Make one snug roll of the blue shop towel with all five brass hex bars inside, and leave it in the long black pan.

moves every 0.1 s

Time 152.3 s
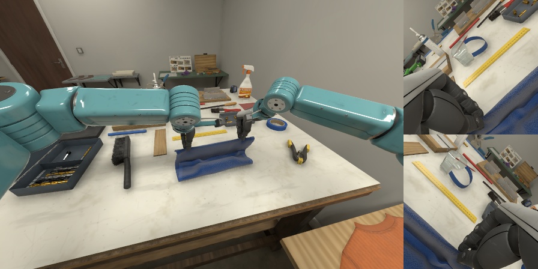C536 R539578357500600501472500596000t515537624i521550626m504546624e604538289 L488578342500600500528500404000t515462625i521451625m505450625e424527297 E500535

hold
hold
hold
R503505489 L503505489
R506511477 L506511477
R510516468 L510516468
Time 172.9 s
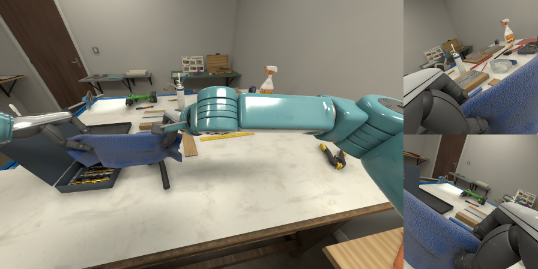C536 R473560326455589509468474591003t517531625i521551626m504549626e576532299 L421560322545588516484525404003t519468624i522449626m504453625e365542228 E500535

R521496501500501500500e521495494 L515496501 B501514502
R521496500 L515496500501501500500 B501514502
R521496499500501501500 L515495500 B501515503
R521496500 L515496500 B501515503
R521497500 L515496501 B501515503
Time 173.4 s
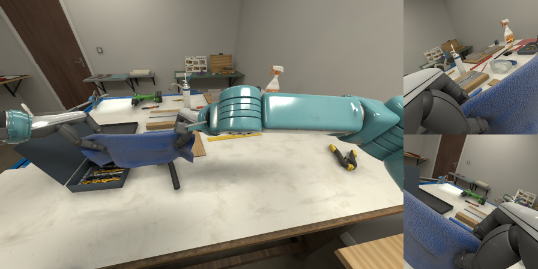C536 R483559326454588510469474592003t517531625i521551626m504549626e586532297 L431560322545588515483525405003t519468624i522449626m504453625e366541233 E500535

R522497500500501500500 L516496501 B501516503
R523497500 L517496500501501499500 B501516502
R522496500 L516496500 B501516502
R523496499501501500500 L517496500 B501516503
R523497499 L517495500e502496512 B501516503
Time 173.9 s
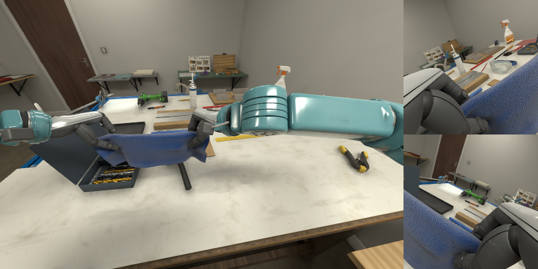C536 R493559326455589510470474592003t517531625i521551626m504549626e596533293 L441560323546588515482525405003t519468624i522449626m504453625e367540240 E500535

R523497499500501500500 L517496500e503494512 B501516503
R523497500 L517496500501501500500e503494513 B501517503
R523497499500501501500 L517496500e504494514 B501517503
R523497499 L517496500e504494513 B501517503
R524496499 L518496500 B501517503
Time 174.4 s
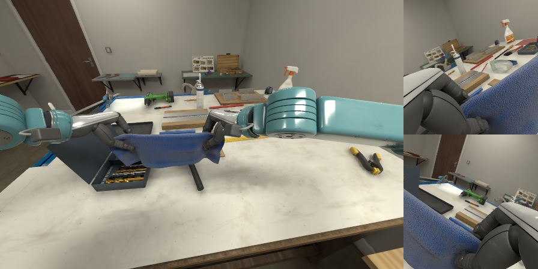C536 R504560325455589511472474592003t517531625i521551626m504549626e605534287 L452560323545588515481525405003t519468624i522449626m504453625e369537247 E500535

R524496499 L518496500500501499500 B501517503
R524497499500501500500 L518496500 B502517503
R524497499 L518496501 B502517503
R524497500e520498481 L518496500501501500500 B501517503
R524496499501501500500 L518496499 B501517503
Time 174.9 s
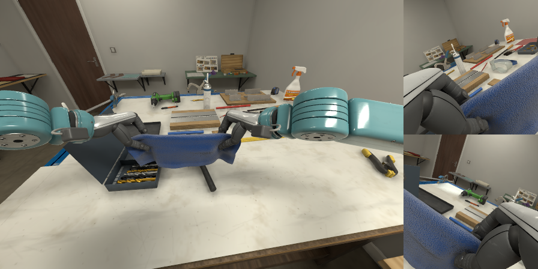C536 R514560325455589511472475593003t517531625i521551626m504549626e613535279 L462560323546588513480525405003t519468624i522449626m504453625e372535256 E500535

R524495498 L518496499 B501518503
R524497499 L519497500 B501518503
R524497499500501501500 L518496500501501499500e509493514 B501517503
R525497498 L518496500 B501517503
R525496498500501500500 L519496500 B501517503
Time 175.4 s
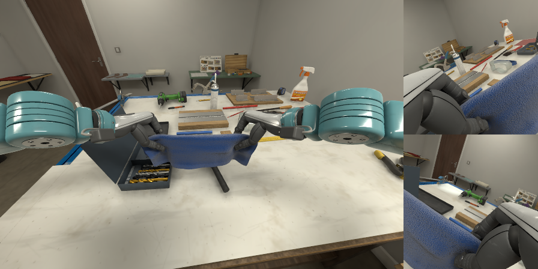C536 R526560324455588512474474593003t517531625i521551626m504549626e622536270 L473560322546588513479525406003t519468624i522449626m504453625e378532266 E500535

R524496499 L518496500 B501518503
R523497499501501500500 L518496500 B501518503
R524497498 L518496500500501499500 B501517503
R524497498 L518496500 B502517503
R524496498500501501500 L519496499e514492513 B502517503
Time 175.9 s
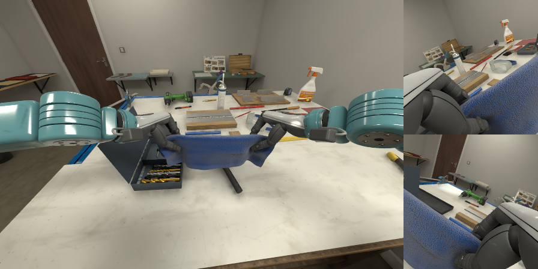C536 R537560323455589512474474593003t517531625i521551626m504549626e628538260 L484560322546588512478525406003t519468624i522449626m504453625e385531275 E500535

R523497499 L518497500 B501517503
R523496498500501500500 L518496500 B501517503
R524496497 L518495499501501500500 B501517503
R524496498501501500500 L518496499 B501517503
R523497498 L518496499501501499500 B501517503
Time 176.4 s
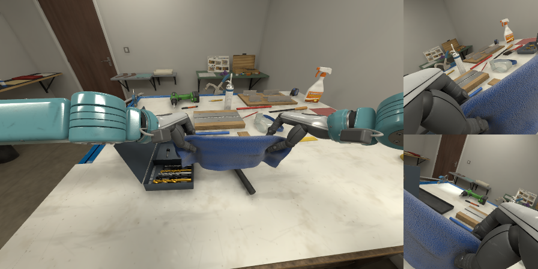C536 R547559322456589513476475594003t517531625i521551626m504549626e633539250 L495560321546588512477525406003t519468624i522449626m504453625e394528283 E500535

R523497498 L517496500 B501517503
R523497498500501500500 L517496500 B501516503
R523497498 L517496499 B501516503
R523496498 L517496499 B501516503
R522496498501501501500 L516496499501501499500e516495507 B501516503
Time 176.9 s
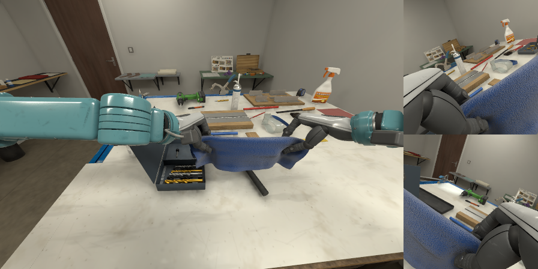C536 R558560321456589513476475594003t517531625i521551626m504549626e635540241 L506560321546588512476525406003t519468624i522449626m504453626e404527289 E500535

R522496498 L516496500e514494506 B501516503
R522496498500501500500 L516496500 B501515503
R522496498500501500500 L516496499 B501515503
R521497498 L516496499 B501515502
R521497498501501500500 L515496500500501499500 B501515502
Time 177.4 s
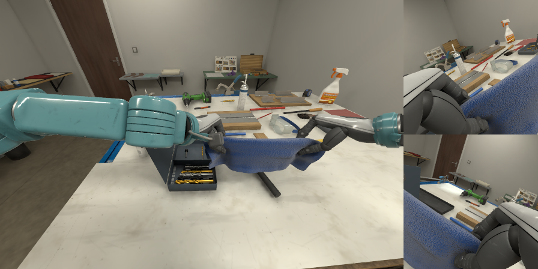C536 R567560320456589513478475594003t517531625i521551626m504549626e636541234 L515560321546588512475526407003t519468624i522449626m504453626e413526293 E500535

R521496498 L515496499 B501515503
R521496497 L515496499 B501515503
R520497498 L514496499 B501514502
R520497498500501500500 L514496499 B501513502
R520497498 L514496499501501500500e513494502 B501513503
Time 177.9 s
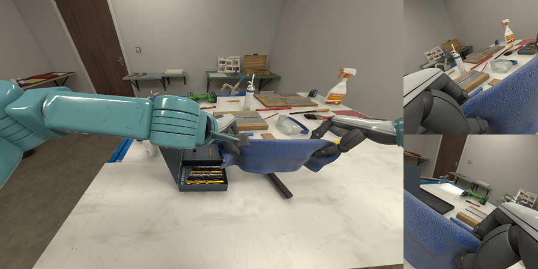C536 R576560318456589514478475594003t517531625i521551626m504549626e637542227 L524560320547588511474525407003t519468624i522449626m504453625e422526296 E500535

R519496497501501501500 L514496499 B501514503
R518496498 L513496499 B501513502
R518496498501501500500 L512495500 B501513502
R519497498 L513496500 B501512502
R518496497 L512496499 B501512502
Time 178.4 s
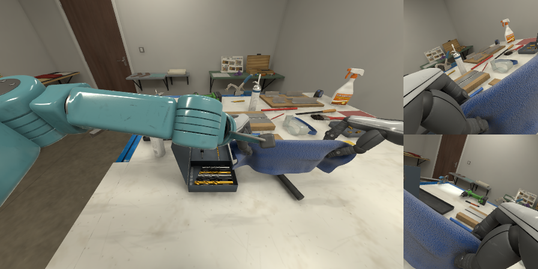C536 R584560317456589514479474594003t517531625i521551626m504549626e637542223 L532560319546588511473525407003t519468624i522449626m504453626e430524297 E500535

R517496497500501500500e501504493 L511496499500501499500 B501512502
R517496498e500505494 L511496499 B501512502
R516496499501501500500 L510496500 B501511502
R516497498 L511496499 B500510502
R516496498 L510496499501500499500 B500510502
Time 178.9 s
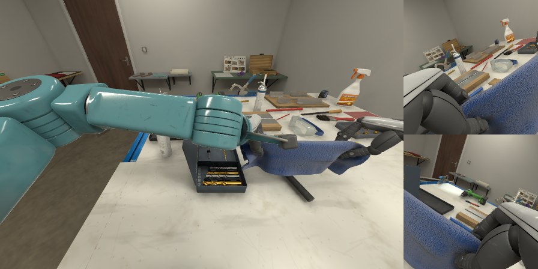C536 R591559316456589515480475595003t517531625i521551626m504549626e637543219 L539560318546588510472525407003t519468624i522449626m504453625e437524298 E500535

R516496497 L509496499 B501510502
R514496498 L508496500 B501510502
R514497499500501500500 L508496501500500499500e507496499 B501509501
R514497498 L509496499 B501509501
R514496497 L508496499 B500508502
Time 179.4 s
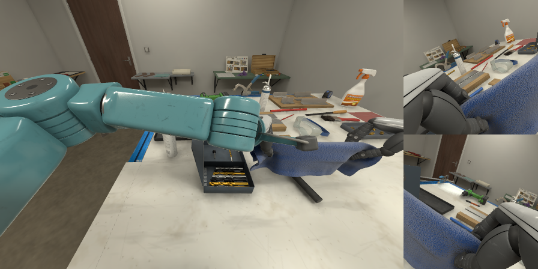C536 R597559315456589515481475595003t517531625i521551626m504549626e636543218 L545560318547588510472525407003t519468624i522449626m504453625e442524298 E500535

R513496498501501500500 L507496500 B500508502
R512496498 L506495500 B500508501
R512496499 L506496500501501499500 B501507501
R511497499 L505496500 B501507501
R511497499 L505496501 B501507501
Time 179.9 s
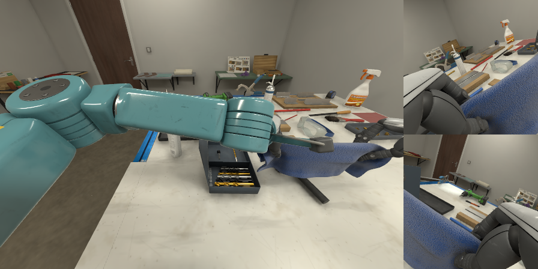C536 R602560315456589515481475595003t517531625i521551626m504549626e636544216 L550560317547588510471526408003t519468624i522449626m504453625e447524298 E500535

R511496498501501501500 L505496500 B500506501
R510496498 L504496499 B500505501
R510496498 L504496500 B500505501
R509496499500501500500 L503496501 B500505501
R508496499 L502496501 B500504501
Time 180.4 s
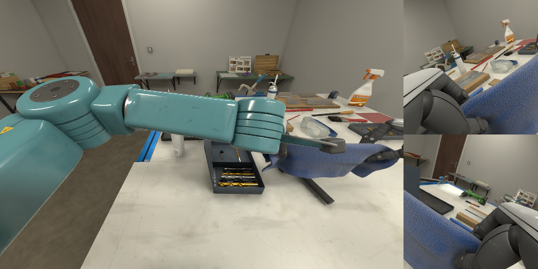C536 R605559314456588515482475595003t517531625i521551626m504549626e636544215 L553560317547588510471526408003t519468624i522449626m504453626e450525298 E500535

R507496499 L502496500 B501504501
R508497499 L502496500 B501503500
R506497500 L501496501 B500503500
R506496499
L500496500 B500502501
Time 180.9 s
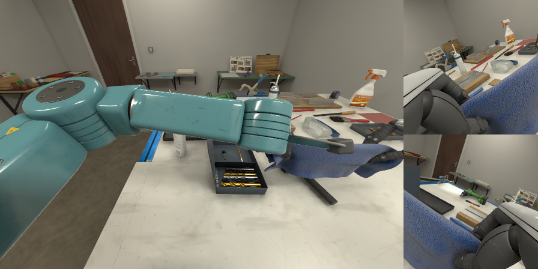C536 R607560314456589515482475595003t517531625i521551626m504549626e636544215 L555560317547588510471526408003t519468624i522449626m504453626e452525297 E500535

R505496499
R505497500 B500501500
L498496501
hold
hold
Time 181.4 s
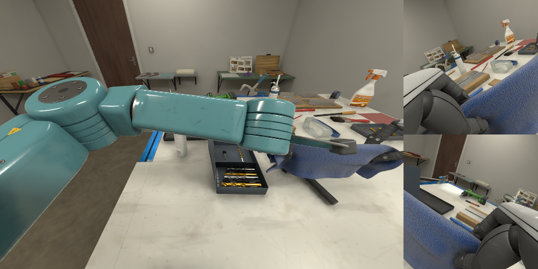C536 R608560313456589515482475595003t517531625i521551626m504549626e636544215 L556560317547588510471526408003t519468624i522449626m504453626e453525297 E500535

hold
R499500500500500500500 L500500500500500500500
hold
R501498499
hold
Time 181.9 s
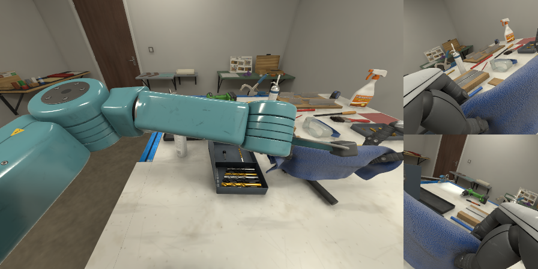C536 R608560313456589515482475595003t517531625i521551626m504549626e636544215 L557561316546588509471525408002t519468624i522449626m504453626e454525297 E500535

Ri496470483
L498496500
hold
hold
hold
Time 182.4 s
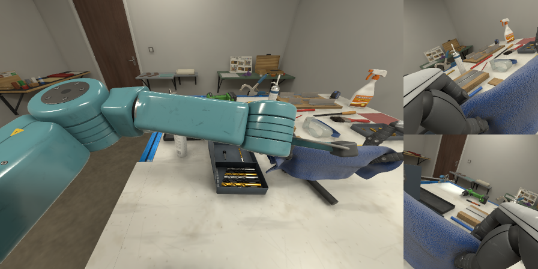C536 R608560313456589515482475595003t517531625i521551626m504549626e636544215 L557561316546588509471525408002t519468624i522449626m504453626e454525297 E500535

hold
hold
R498491505 L494491505501499499500
R494486511502501500500 L490485511
R489480518 L485479517502498498500
R485475522503502500500 L481475522502498498500
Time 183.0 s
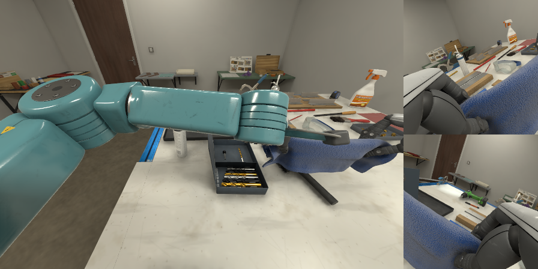C536 R605557317457589516482474595003t517531625i521551626m504549626e636543219 L554557320547588511472527408002t519468624i522449626m504453626e451524298 E500535

R482471525503502501500 L479471525503497498500
R481469526504502501500 L478468526503497498500e479487497
R481469527504502500500 L477468526503497498500
R481468527504502500500 L477468526503497497500
R480469527504502501500 L477469526503497497500
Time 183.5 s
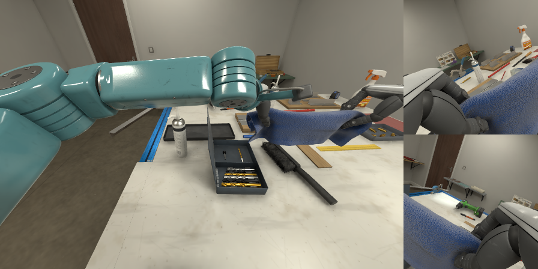C536 R594543331457588521485470594003t517531625i521551626m504549626e636540236 L543544333548586517477531408002t519468624i522449626m504453626e441520297 E500535

R480470528504502501500 L476469527503497498500
R479472528504502500500 L475471527503497498500
R477473528504502500500 L473473528503497498500
R475476529504502501500 L472476528503497498500e482494496
R474479529503502501500 L471478528503496497500
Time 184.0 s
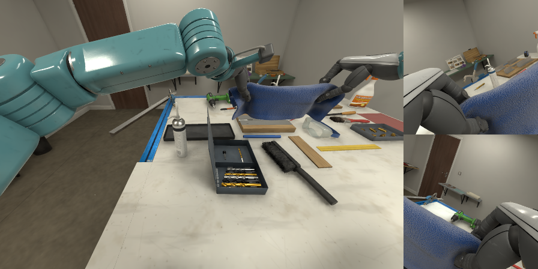C536 R582531346458587527488465593003t517531624i521551626m504549627e631535254 L531531347549584523483535408003t519468624i522449626m504453626e434517296 E500535

R473481529503502501500e484487530 L469481527503496497500
R472483529504501501500e483486527 L468483527502496498500
R471487529504501500500 L467486527502497498500
R471491529503501500500 L466490527502497497500
R469492529504501501500 L465492527503496497500
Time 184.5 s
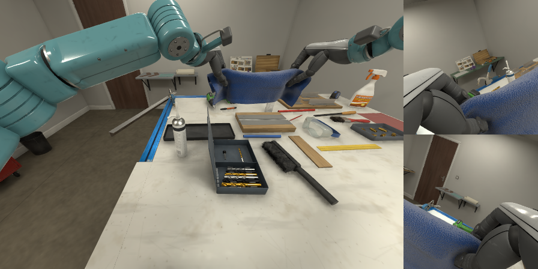C536 R567525362458586530489462592003t517532624i521551626m504549627e621529269 L516526362550582528489538408003t519468624i522449626m504453626e425518295 E500535

R468495528 L465494526503496498500
R469496528503501501500 L465495525502496498500
R469497528503501501500 L465497526502496497500e485504497
R468497528504501501500 L465497526502497497500
R468497528 L464496525502497498500
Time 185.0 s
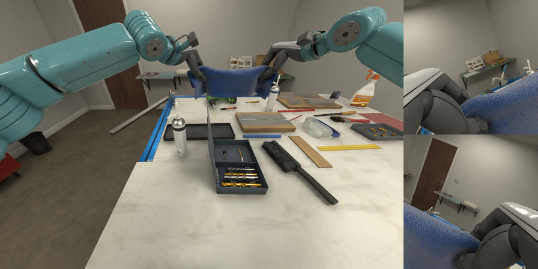C536 R550525377458584534490458590003t517532624i521551626m504549627e608526283 L499526375551580533496540409003t518468624i522449626m504453626e418521294 E500535

R469498528503501501500 L465497525502496498500
R470500528503501501500e468494520 L466499525503496498500
R471503527504501501500 L468503525503497497500
R473506526 L469507525502497497500
R476512525503501501500 L471512524
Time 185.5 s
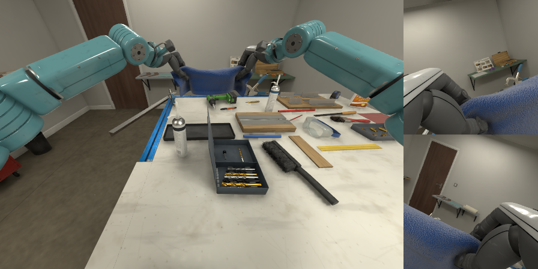C536 R535528390458583537491455589003t517532624i521551626m504549627e591525293 L484528387551578537501542409003t518468624i522449626m504452626e416526294 E500535

R479517524503502501500 L474515523502498498500
R482521522503502500500 L478520521
R485523520503501500500 L481522519502499498500
R488523518503501501500 L484523517501499498500
R490523515 L486522516501499498500e505511503
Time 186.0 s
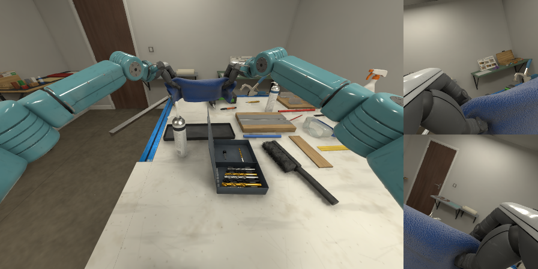C536 R523541403458581540492453588003t517532624i521551626m504550627e577532299 L473542399552576538504543410003t518468624i522449626m504452626e417535296 E500535

R493518512502501501500 L489517512
R495511508 L491510508
R498503504 L494502504
L496497501
hold
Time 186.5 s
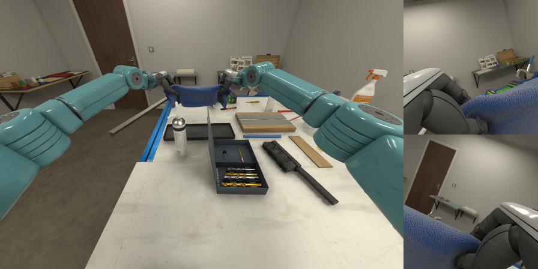C536 R520548407458581541493452587003t517532624i521551626m504550627e571535300 L470549404553576538504543410003t518468624i522449626m504452626e419538297 E500535

hold
hold
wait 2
R502502501502501501500 L497501502500499498500
R502509504 L496508504
R502516506501502502500 L496515506499499498500
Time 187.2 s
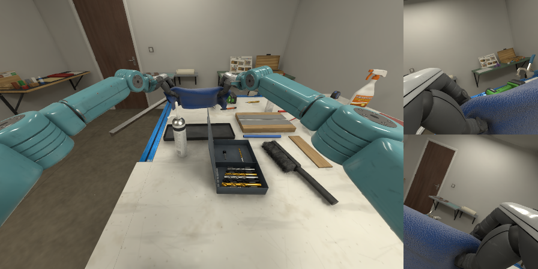C536 R520552408458580543494451587003t517532624i521551626m504550627e571537301 L469552405553576538505542409003t518468624i522449626m504452626e420539297 E500535

R502518507501502502500 L495517507498499498500
R502520506502502502500 L494519507498498497500
R502520507502502503500 L494519507498498498500
R502521506503502502500 L494519506498497498500
R503520506504502502500 L495519506498496498500
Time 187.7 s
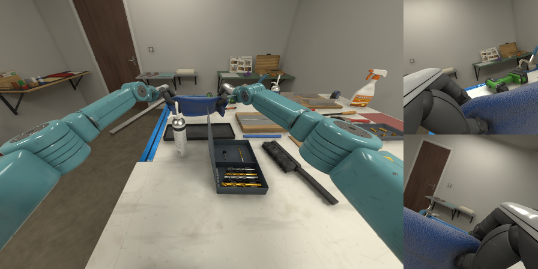C536 R520565411457578546498448586003t517532624i522551626m504550627e568544301 L468565408554576535509537407003t518468624i522449626m504452626e425545299 E500535

R503521505504501501500 L495520506498495497500
R503522505505501501500 L496520505498495497500
R503522504506501501500 L496521504498494497500
R503521503506501501500 L496520504498494497500
R503517503506500501500 L496516503499494498500
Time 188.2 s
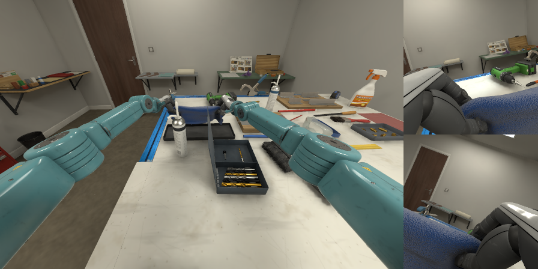C536 R519578414456573552499442581003t517532624i522551626m504550627e564553301 L468578411554576536518531407003t517468624i522449626m504452626e431550299 E500535

R503511503505500500500 L496510503499495498500
R503504502 L496503502
hold
L497496500
hold
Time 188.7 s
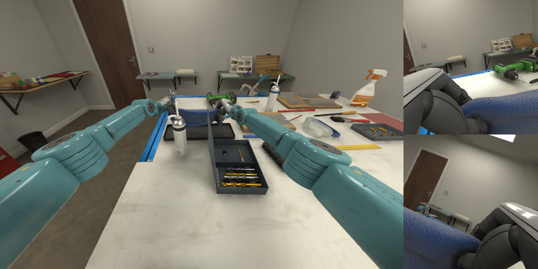C536 R519581414457572554498440580003t517532624i522551626m504550627e562556301 L468581411554576537521530407003t517468624i522449626m504452626e433552300 E500535

hold
hold
hold
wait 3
R504501500 L496501500
R504507500502500501500 L496506500501499499500
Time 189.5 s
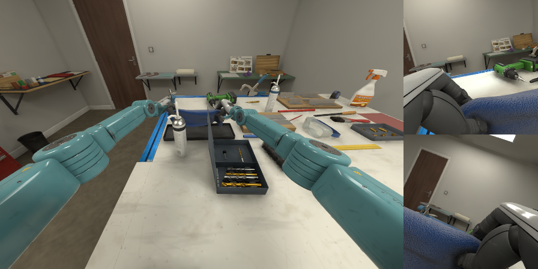C536 R519582414457572554498439580003t517532624i522551626m504550627e562556301 L468582411554576537521530407003t517468624i522449626m504452626e433552300 E500535

R504511500e496508498 L497510500500499498500e499504499
R504511500e494506498 L497510499500499498500e500503499
R503505497499500500500e501502497 L496506496498499498500
R503506493496500500500e512500500 L496507493496499498500
R504505493495499500500e517495500 L497505493494499497500
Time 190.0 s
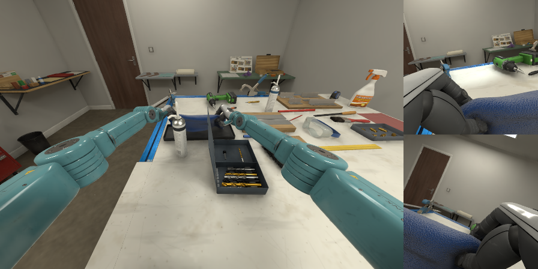C536 R519589412456574551497442582003t517532624i522551626m504549627e562559300 L468589409556576534523525406003t517468624i522449626m504452626e432555299 E500535

R504506492494499500500e517493500 L497505492493499497500
R504505491494499500500e516494500 L496504491494499498500
R504504491494499500500 L496503491494499498500
R504503491493499499500 L497503491494500498500
R504503492493498499500 L497503492494501498500
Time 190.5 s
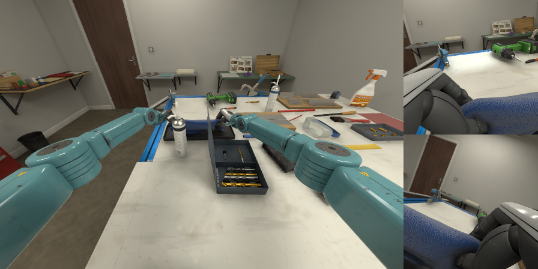C536 R520594407456580540494453588003t517532624i521550626m504549627e568557300 L468594404558578524524513404003t517468624i522450626m504452626e428555298 E500535

R504502492493498498500 L497503492494501498500
R504502492493498498500 L496502492495501498500
R504501493494499498500 L496502492496501498500
R503502493493498497500 L496502492496501498500
R503502493493498497500 L497502493495501498500
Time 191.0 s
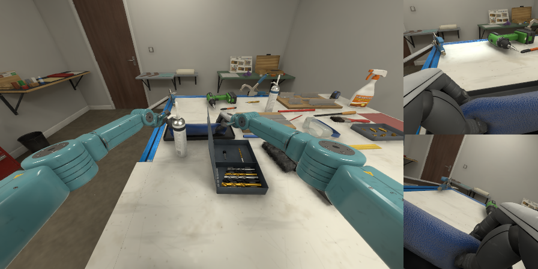C536 R520597403459587528489465593003t517532624i521550626m504549626e569556300 L468598400560578516521503402003t517469624i522450626m504452626e426556298 E500535

R503502493494498498500 L497502493495502498500
R504503495495499498500 L497502495496501499500
R503504497496499498500 L497503498497500499500
R502504500 L498504501
R501505501 L498504502
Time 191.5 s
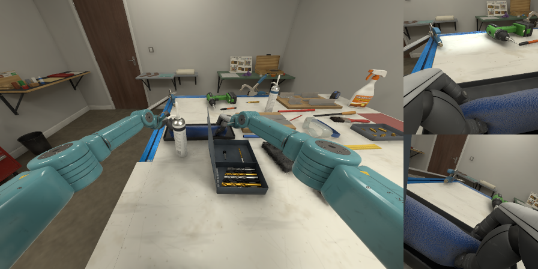C536 R520600401461590521486471595003t517532624i521550626m504549626e567556300 L469601398561578510520497402003t517469625i522450626m504453626e428557298 E500535

R501505502 L499503502499500499500
R501505503 L499503503
L498502502
hold
hold
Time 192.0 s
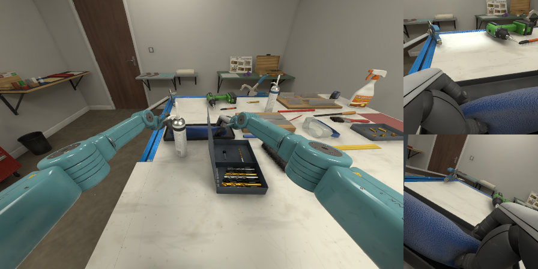C536 R520602402461590521486471595002t517532624i521550626m504549626e563557301 L469602399562578509519496402003t517469625i522450626m504453626e432557299 E500535

hold
Rt503541481i496472485m501485491 Lt504459481i496527485m501513492
Rt501527490i498486493m500497496 Lt501473490i498513493m500502496
Rt499503498i500509499m500515499 Lt499497498i499490500m500484499
Rt498489500i499522500m500521500 Lt498511500i500480501m500480500
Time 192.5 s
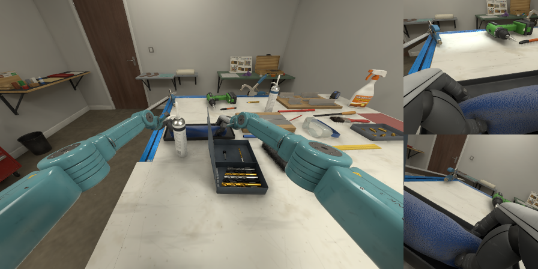C536 R520602402461590521486472595009t517532624i522555626m504557625e563557301 L469602399562578509519496402009t517468624i523444626m504444625e432557299 E500535

Rt498486500i499522500m501517499 Lt498514500i498480499m501483499
R500500500t498486500i499520498m500514499 Lt498514500i498481498m500485500
Rt499494500i500507500m500507500 Lt499506500i499492499m500492500
Rt500499500i500501500m500503500 L501500500t500501500i500499500m500496501
Rt500502500i500497501 Lt501498501
